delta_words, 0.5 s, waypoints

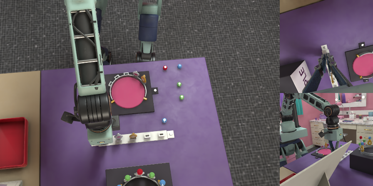R -69 905 219, 1 100 0, -12 0 99, 6. Camera 947, 4 93 38, 100 -4 0

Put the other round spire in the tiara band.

R right 5 up 35 away 25 close 6
